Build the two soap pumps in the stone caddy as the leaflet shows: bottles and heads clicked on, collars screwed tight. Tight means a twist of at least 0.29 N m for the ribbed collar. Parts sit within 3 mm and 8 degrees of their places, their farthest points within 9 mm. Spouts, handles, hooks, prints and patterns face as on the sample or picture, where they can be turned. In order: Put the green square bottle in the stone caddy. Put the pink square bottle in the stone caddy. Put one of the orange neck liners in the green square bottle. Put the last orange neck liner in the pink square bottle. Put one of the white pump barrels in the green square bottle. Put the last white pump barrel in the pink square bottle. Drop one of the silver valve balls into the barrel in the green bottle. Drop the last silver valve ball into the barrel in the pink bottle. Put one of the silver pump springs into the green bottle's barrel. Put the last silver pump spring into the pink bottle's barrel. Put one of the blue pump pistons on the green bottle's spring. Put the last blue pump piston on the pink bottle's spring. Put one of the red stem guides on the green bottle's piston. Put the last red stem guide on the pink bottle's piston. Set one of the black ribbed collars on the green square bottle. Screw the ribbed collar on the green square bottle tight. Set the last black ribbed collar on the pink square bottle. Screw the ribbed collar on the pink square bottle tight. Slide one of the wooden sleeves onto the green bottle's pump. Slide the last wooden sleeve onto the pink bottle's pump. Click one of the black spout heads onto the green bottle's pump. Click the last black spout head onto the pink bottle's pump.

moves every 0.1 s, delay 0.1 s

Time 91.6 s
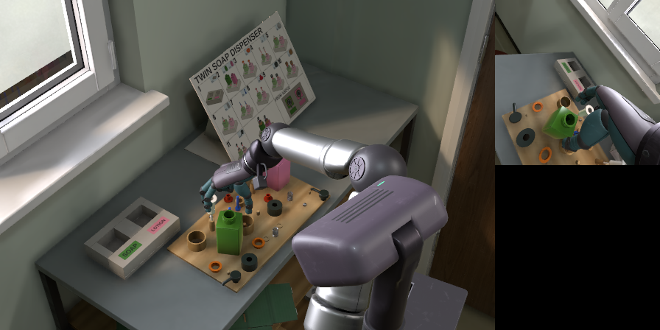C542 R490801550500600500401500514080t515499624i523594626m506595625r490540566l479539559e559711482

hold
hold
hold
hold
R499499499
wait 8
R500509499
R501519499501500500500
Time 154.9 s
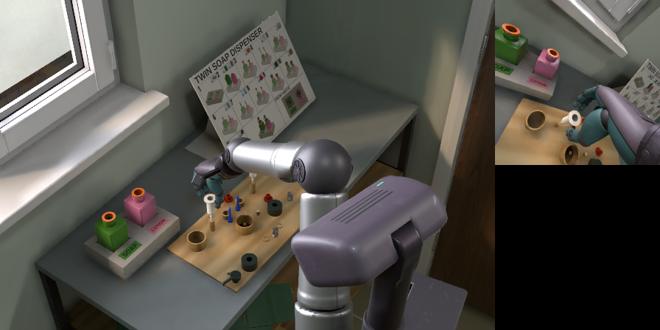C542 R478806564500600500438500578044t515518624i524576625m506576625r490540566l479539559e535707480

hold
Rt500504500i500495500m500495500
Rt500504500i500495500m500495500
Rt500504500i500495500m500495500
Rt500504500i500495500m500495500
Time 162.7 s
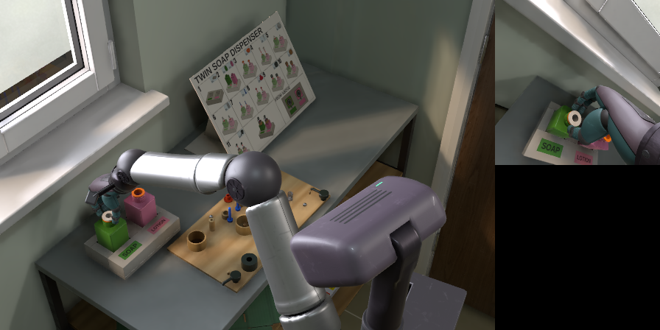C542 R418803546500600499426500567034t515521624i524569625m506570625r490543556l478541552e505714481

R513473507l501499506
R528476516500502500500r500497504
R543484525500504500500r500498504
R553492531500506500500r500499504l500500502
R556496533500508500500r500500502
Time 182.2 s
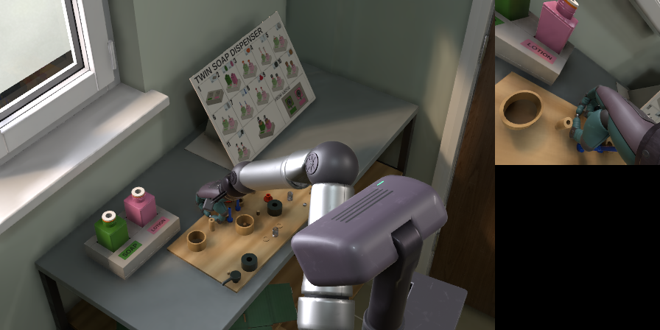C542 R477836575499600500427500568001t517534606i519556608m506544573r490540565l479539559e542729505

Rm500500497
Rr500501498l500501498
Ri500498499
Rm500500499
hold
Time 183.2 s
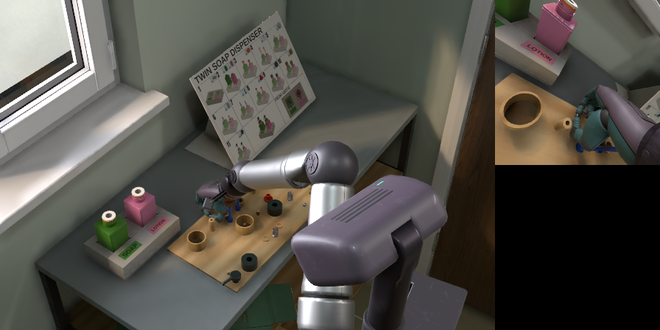C542 R477835575499600500427500568000t517535606i519556608m506544569r490541562l479540556e542728505

hold
hold
hold
R500494499
R500488499
R498476498
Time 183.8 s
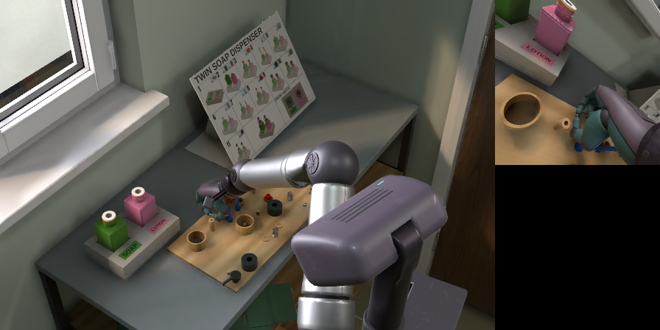C542 R477834575499600500427500568000t517535606i519556608m506544569r490541562l479540556e542728504

R496465496
R488453493e496478480
R479448488
R468450483500499500500
R459456479
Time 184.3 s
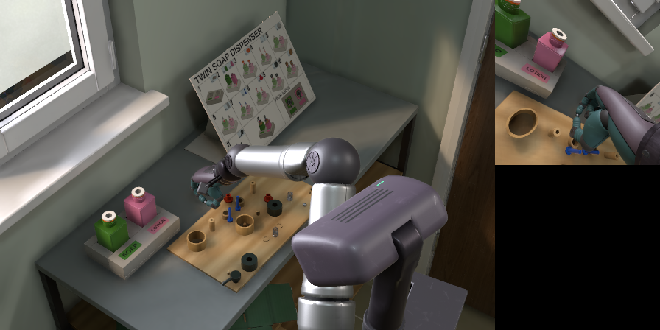C542 R473820573499600500427499568000t517535606i519556608m506544569r490541562l479540556e541720498

R452465476
R447472474
R445477473500499500500
R444479472
R444480472
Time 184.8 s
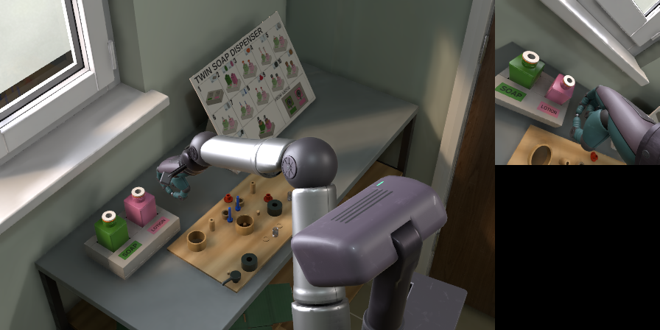C542 R453805564500600500426500567000t517535606i519556608m506544569r490541562l479540556e528713489

R445479472
R445480472500499500500
R446483473
R452496476
R462511480
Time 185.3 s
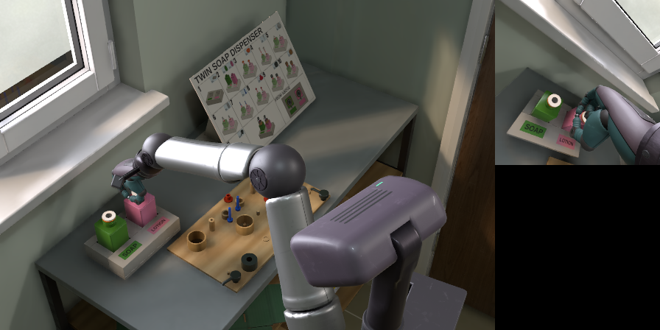C542 R429797552500600500425500566000t517535606i519556608m506544569r490541562l479540556e514712483

R477519487
R489518494
R497511498
R500505499
hold
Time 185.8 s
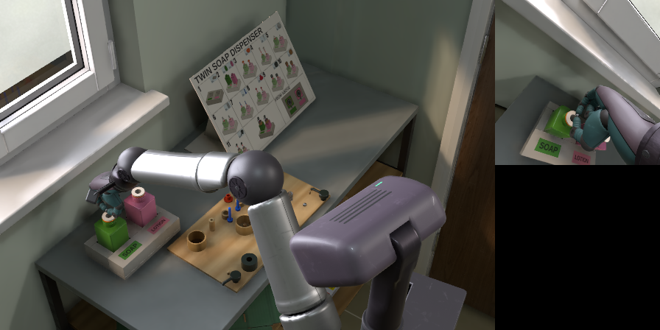C542 R419802547500600500425500566000t517535606i519556608m506544569r490541562l479540556e506714482

hold
hold
R502503500
R502506501
R502507501
hold
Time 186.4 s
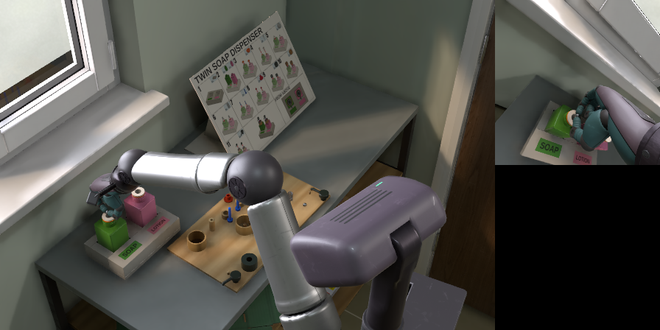C542 R419804547500600500425500566000t517535606i519556608m506544569r490541562l479540556e506715482

R501502500
hold
R501500499
hold
hold
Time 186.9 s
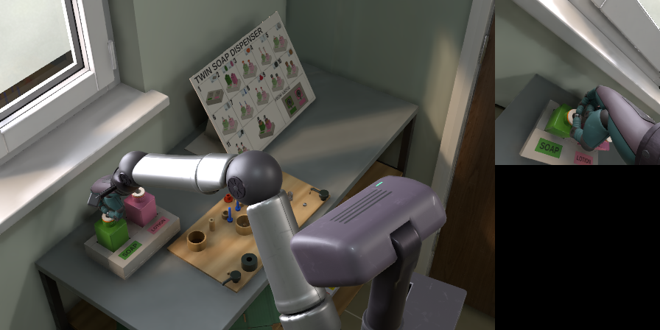C542 R419805547500600500425500566000t517535606i519556608m506544569r490541562l479540556e505715483

Rt500501500i500499500
R501499499t500501500i500499500
Rt500498500i500502500
Rt500495501i499505500
Rt500492499i499510499m500500501r500500501l500500501
Rt500495500m500500502r500500502l500500502
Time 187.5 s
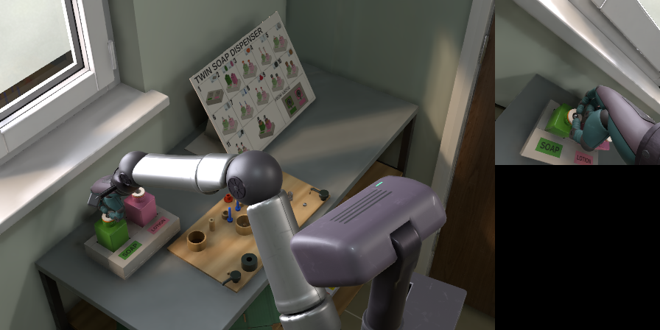C542 R419805547500600500425500566005t517532607i518559608m506544569r490541562l479540556e506715483

Rr500499503l500499503
Rt500501500i500501500m500500504r500500502
Rr500500502
Rl500500501
hold
hold
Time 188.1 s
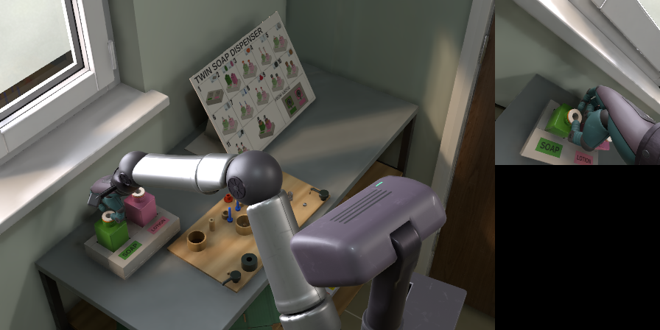C542 R419805547500600500425500566011t517529606i518566607m506543574r491541566l479539559e506715483

R501495500
R502489500
R511484503
R526484508500501500500
R543490513500502500500
R557499517500504500500
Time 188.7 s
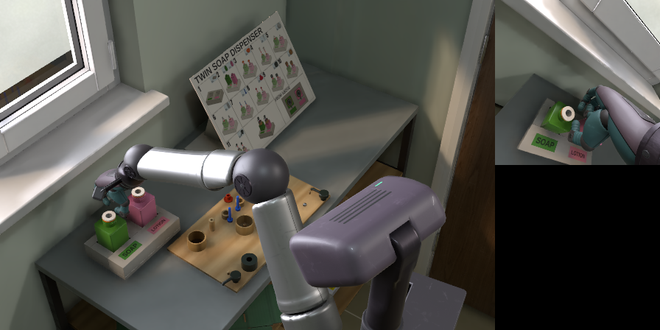C542 R424800549500600500426500567011t517529606i518566607m506543574r491541566l478539559e508713482

R564506520500506500500e535491502
R567511521500507500500e535493503
R567513521500507500500
R568513521500507500500
R568512521500508500500
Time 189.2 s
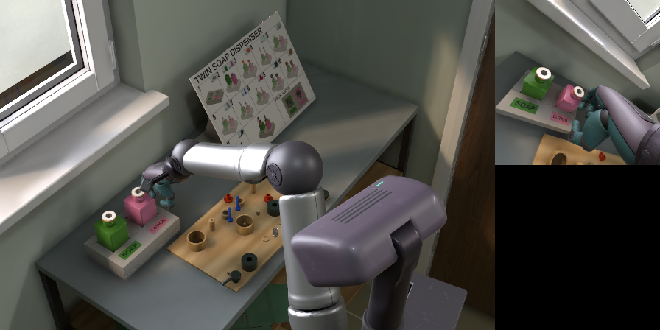C542 R451804558499600500432499573011t517529606i518566607m506543574r491541566l478539559e523709482

R568512520500508499500
R567512520500508499500
R568513520500507500500
R568513521500507500500
R568513521500507500500
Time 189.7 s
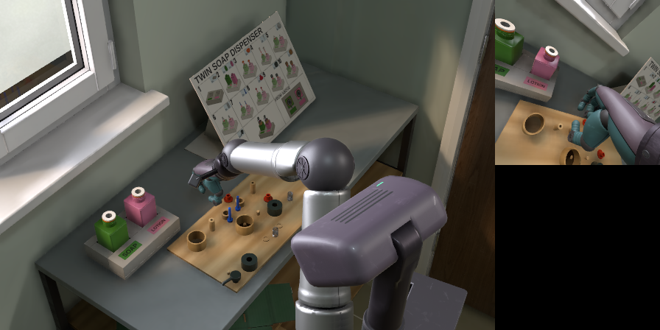C542 R479809567500600500440500580011t517529606i518566607m506543574r491541566l478539559e536709484

R567512521500508500500
R567512521500508500500
R567512520500508500500
R568512520501508500500
R568512520500507500500
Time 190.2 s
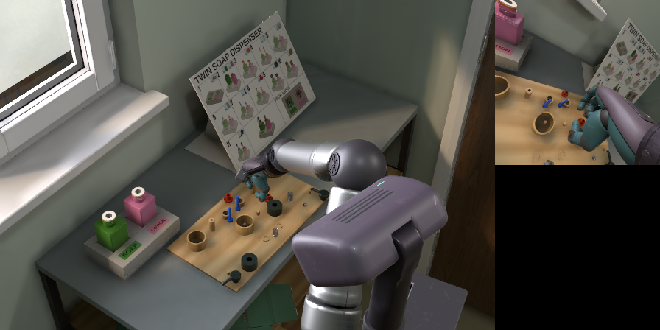C542 R508815576500600500450500587011t517529606i518566607m506543574r491541566l478539559e551712487

R568512521500507500500
R563517519500506500500
R554526516500505499500
R538530511
R522527506
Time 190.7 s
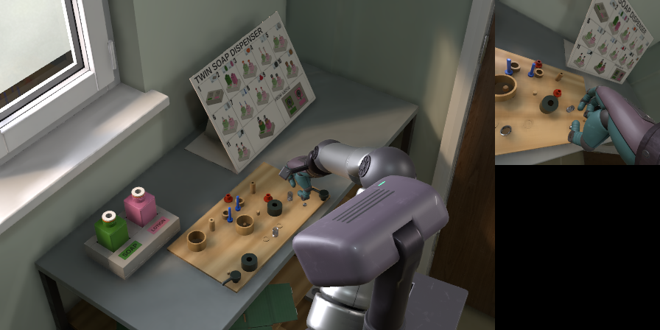C542 R534823585500600500458500591011t517529606i518566607m506543574r491541566l478539559e565720490

R509519502
R503510500
hold
hold
hold
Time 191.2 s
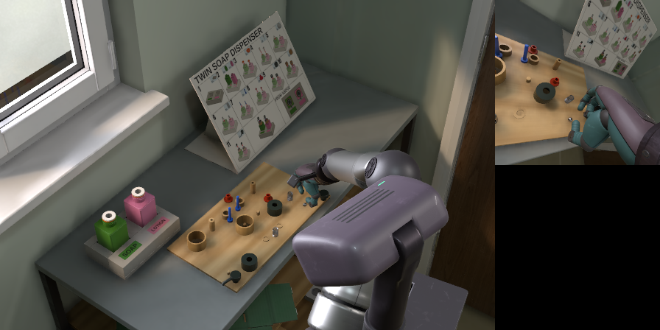C542 R538829586500600500458500591011t517529606i518566607m506543574r491541566l478539559e569725494

hold
hold
R499499498
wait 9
R500506499
R500512498501501501500
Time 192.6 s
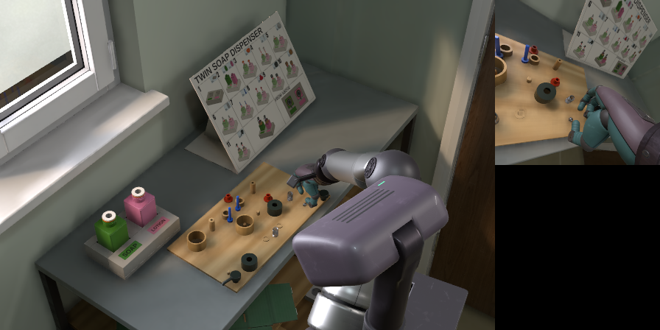C542 R538829586500600500458500591011t517529606i518566607m506543574r491541566l478539559e569724493

R500516498
R501515499
R500511499500500500500
R500508499
hold
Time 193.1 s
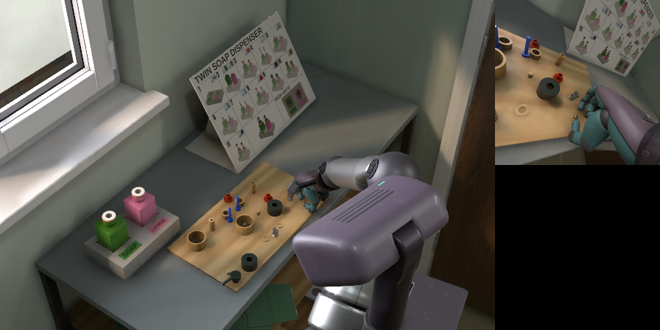C542 R538835586500600500459499591011t517529606i518566607m506543574r491541566l478539559e570727495

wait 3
R500500499
hold
hold
R500500499
R500501499
hold
hold
Rt500504500i500496501
R500500499
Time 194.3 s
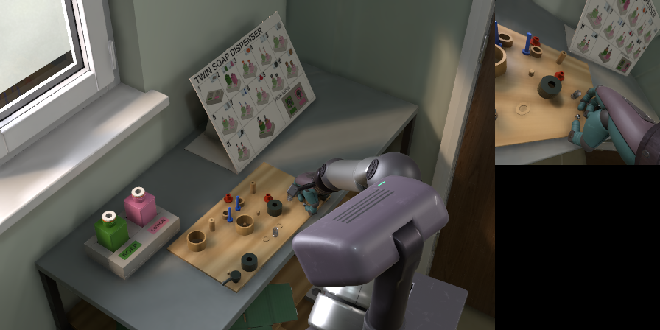C542 R538836585500600500459500591011t517529606i518565607m506543574r491541566l478539559e570728496

Rt500504500i500496500
R500500499i500495500
Rt500502500
Rt500498500i500496500
Rt500496500i500496500
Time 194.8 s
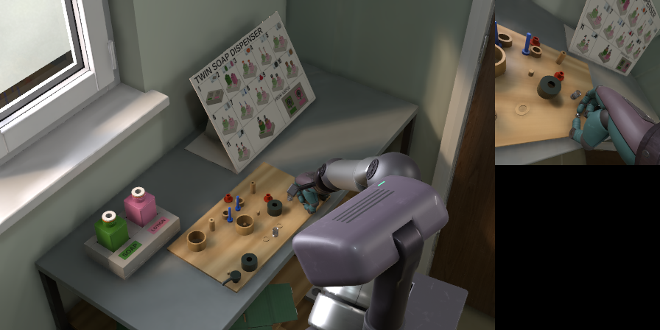C542 R538836586500600500459500591003t517534606i518559607m506543574r491541566l478539559e570728496

Ri500496500
Ri500496500
Ri500496500
Ri500496500
Rt500502500i500499500
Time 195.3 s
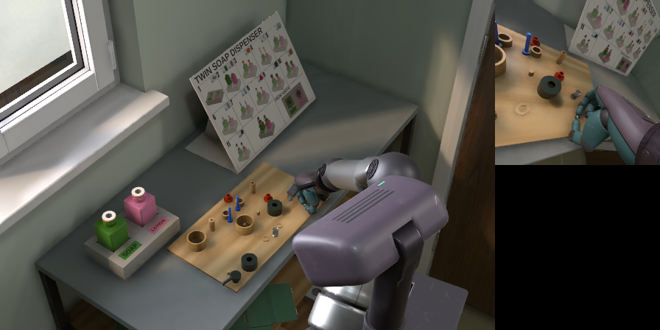C542 R538836586500600500459500591004t517530606i519554607m506543574r491541566l478539559e570728496

Rm500500498r499500498l500500498
Rt500503499m500500497r499500497
Ri500499500m500500497l500500497
Rm500500497r500500498
hold
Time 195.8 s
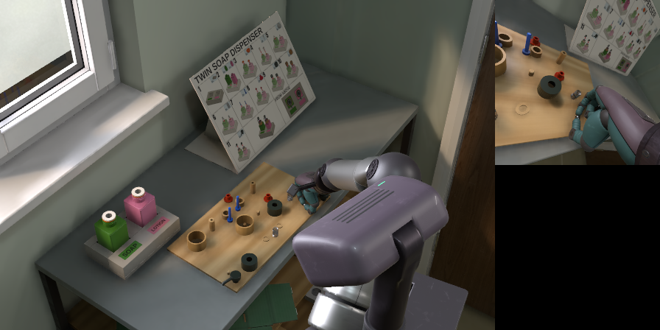C542 R538836586500600500459500591001t517532606i519553607m506544571r490541563l478539557e570728496

hold
R500499499
R500498499
R500495499
R500494499
R500494499i500498499r500500499
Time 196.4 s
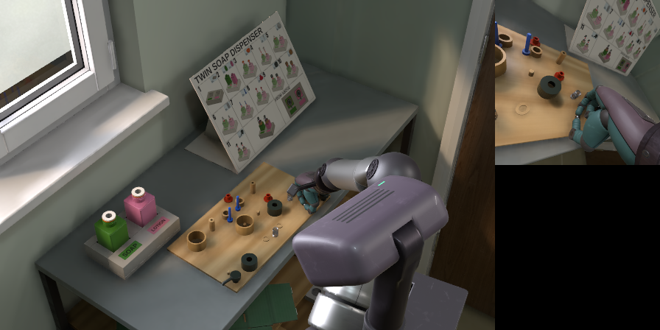C542 R538836586500600500459500591001t517532606i519553608m507544569r490541562l478539556e570728496

hold
hold
hold
R499493499
R497487499
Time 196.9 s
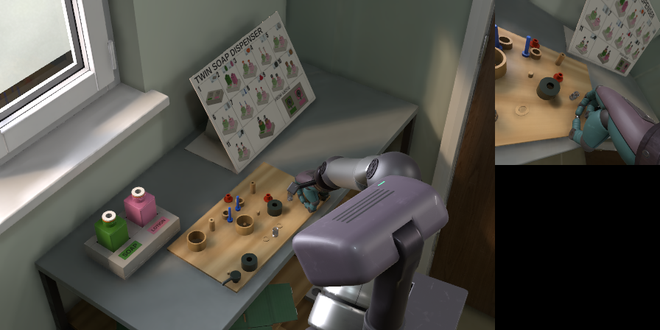C542 R538835585500600500459500591001t517532606i519553608m507544569r490540562l478539556e570727495

R489476497
R477469495500499500500
R459469492500497500500
R445473490500496500500
R436476489500495500500
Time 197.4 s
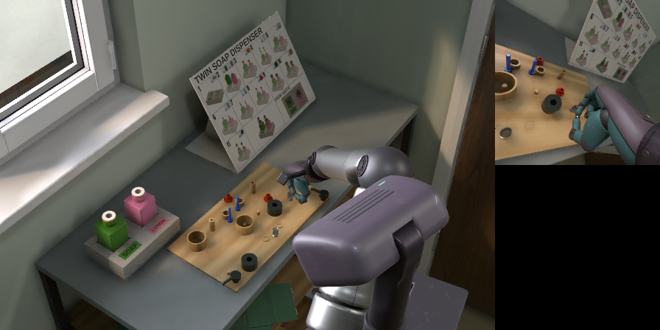C542 R529824584500600500457500590001t517532606i519553608m507544569r490540562l478539556e564721492

R434477488500495500500
R433478488500494500500
R433478488500494500500e464489495
R433478488500494500500e464491495
R433477488500495500500e464492494
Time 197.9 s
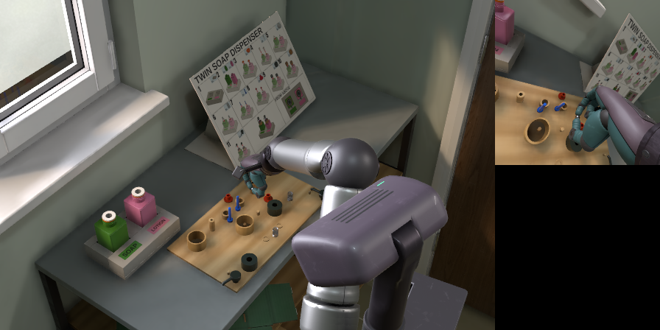C542 R501815579500600500450500587001t517532606i519553608m507544569r490540562l478539556e548714490

R434478487500495500500
R433477487500494500500
R434478488500494500500
R433478488500494500500
R434478488501494500500
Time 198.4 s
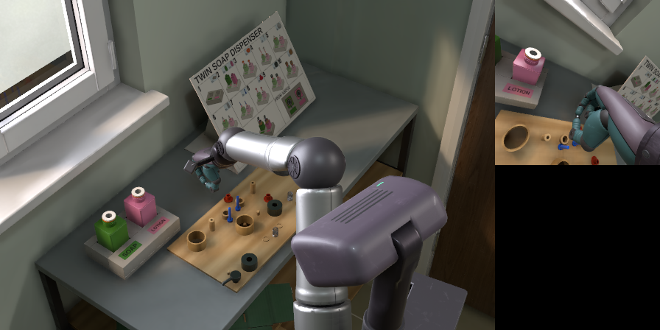C542 R472806575500600500443500582001t517532606i519553608m507544569r490540562l478539556e533712488

R434478487501494500500
R434478487501495500500
R435480487500495500500
R441492489500496500500
R451506491
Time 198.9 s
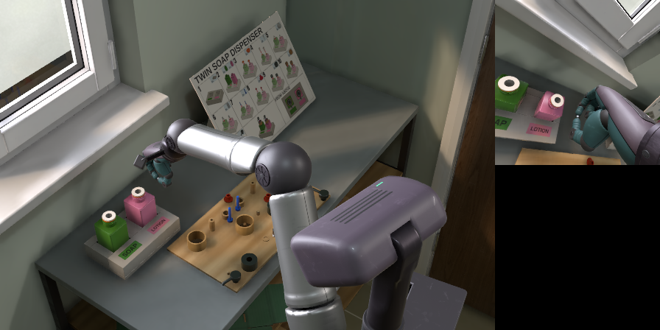C542 R444797570500600500437500577001t517532606i519553608m507544569r490540562l478539556e518713487

R469516494
R484518496
R495512498
hold
hold
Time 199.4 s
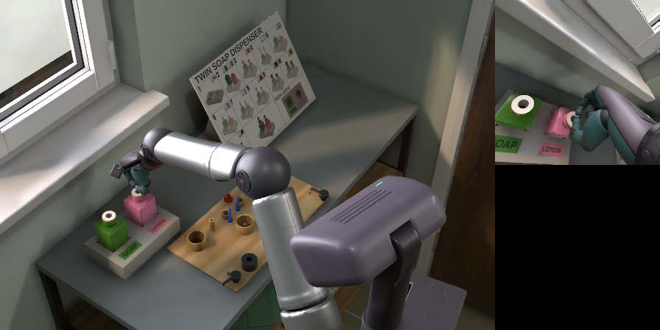C542 R433803568500600500436500577001t517532606i519553608m507544569r490540562l478539556e509718488

R501500499
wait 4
R501498500
hold
hold
hold
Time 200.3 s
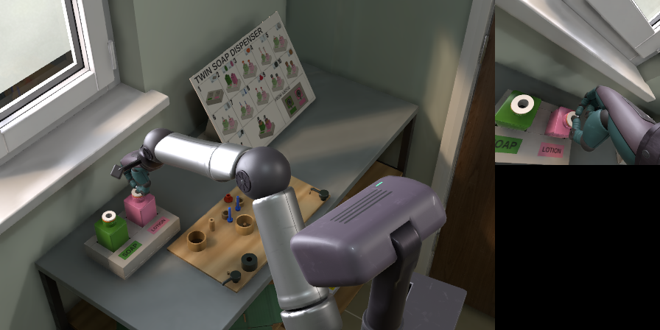C542 R433803568500600500436500577001t517532606i519553608m507544569r490540562l478539556e509718489

R502502499
R502505499
R502506499
R502504499
R501502499
hold
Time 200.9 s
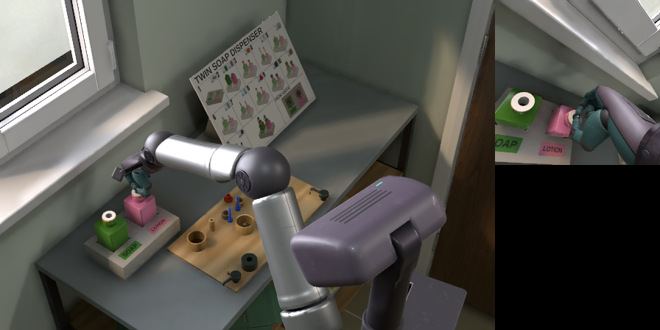C542 R434805568500600500436500577001t517532606i519553608m507544569r490540562l478539556e509718489

hold
hold
hold
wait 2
R501499499i500499500
Rt500498500i500502500
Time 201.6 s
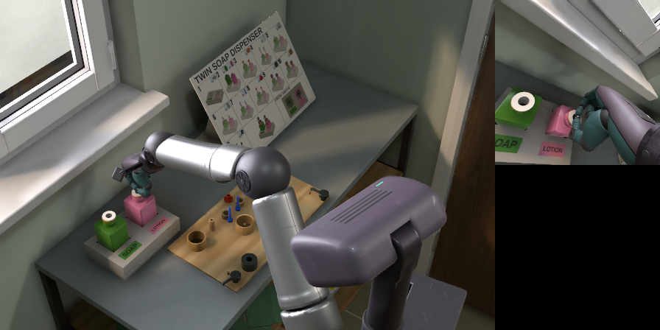C542 R434805568500600500436500577001t517532606i519553607m507544569r490540562l478539556e509718489

Rt500495501i500504500
Rt500493501i499511500m500500501r500500501l500500501
Rt500496500i498512500m500500502r500500502l500500502
Rt500499500m500499503
Rt500501500i499502501m500500503r500500502l501500502
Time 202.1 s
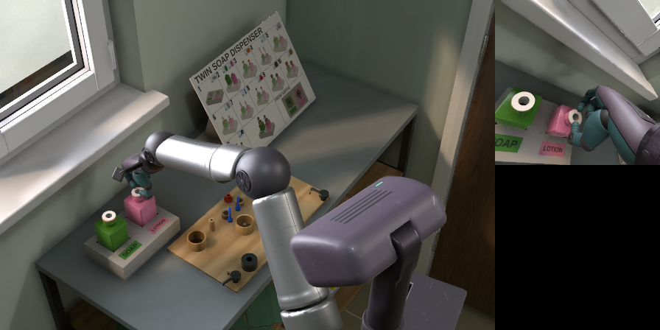C542 R434805568500600500436500577013t517526606i518564607m506544571r490540563l478539557e509718489

Rt500504500m500500503r500500502
Rr500500502
Ri500499500l500500501
Rt500499500i500499499r500500501
R500497499t501503499i501495498m500500499r500500499l500500499
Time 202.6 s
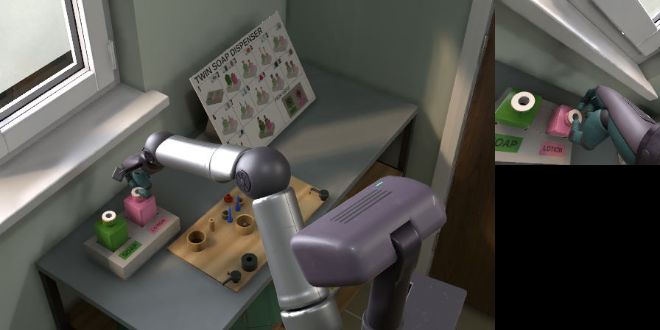C542 R434805568500600500436500577009t517530606i517565608m507543574r490540565l479539559e509718489

R500494499t501500500i500500499m499500500r500500501l501500500
R501490499i500501500
R501488500m500500501r500500501l500500501
R501489500
hold
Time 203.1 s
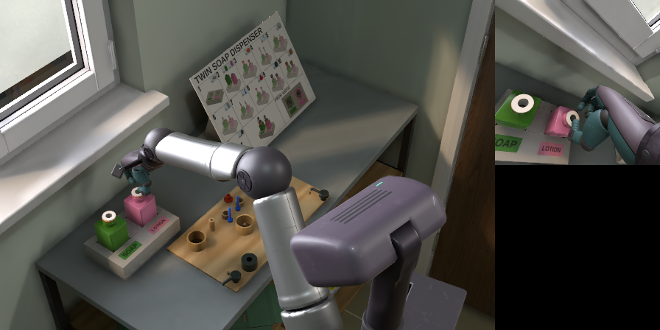C542 R434802568500600501436500577009t518530606i518564607m506543574r490540566l479539560e510717488

hold
R501498499
hold
hold
Rt499500500
Rt500498504i499503505m500500503
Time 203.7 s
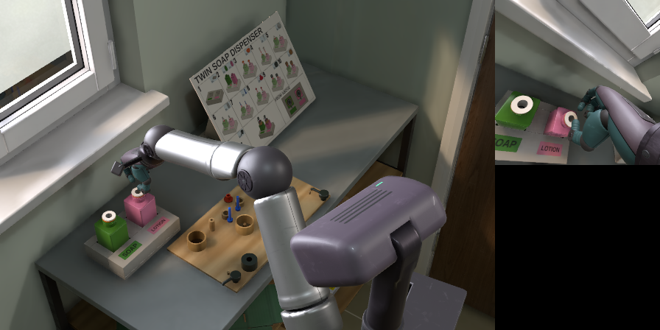C542 R434801568500600500436500577009t518530606i518565607m506543574r490540566l478539560e510717488

Rt500488513i498515515m499504520
Rt500473517i500529517m498525542
Rt500465513i506534511m499550546
Rt498470504i507524502m501552529
Rt497483499i506512499m502539509
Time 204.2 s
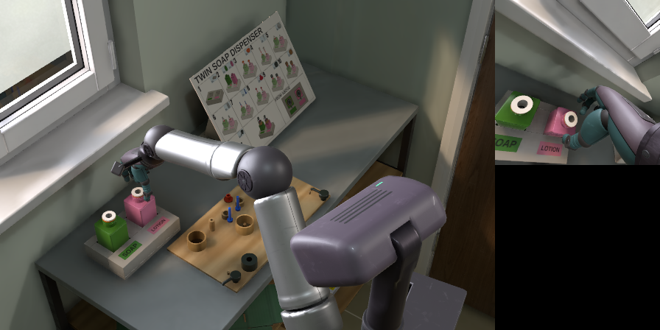C542 R434801568500600500436500577074t518499625i519599626m504576622r490540566l478539560e510717488

Rm501521500
hold
Rm500504500
Rt500504501i500495501m500495500
R502494499t500511501i500484501m500488500
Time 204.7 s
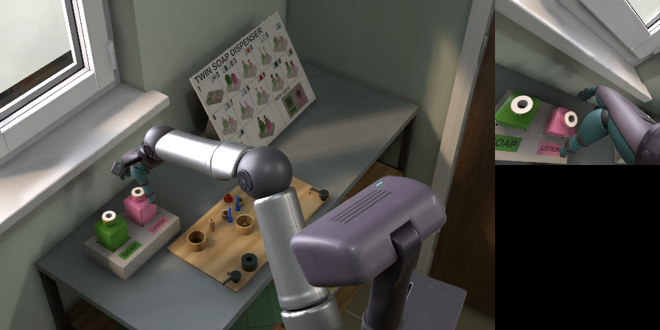C542 R434801568500600500436500577096t515488623i523605624m506606625r490540566l478539560e510717488

R504488499t500514501m500488500
R518486497t500513500i500488500m500488500
R534489496500501500500t500512500i500489500m500488500
R551498494500502500500t500513500i500488500m500488500
R561505493500504500500t500514500i500488500m500488500e536482488
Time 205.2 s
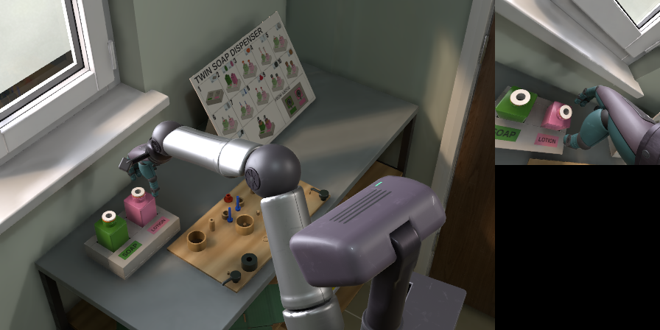C542 R441797567500600501436500577064t515507624i523584626m506587625r490540566l478539560e514714486

R566511492500504500500t500512500i500488500m500488500
R567513492500505500500t500510500i500488500m500488500
R567514491500505500500t500509500i500495500m500488500
R567514491500505500500t500508500i500495500m500495500
R568514491499505500500t500503500i500497500m500495500
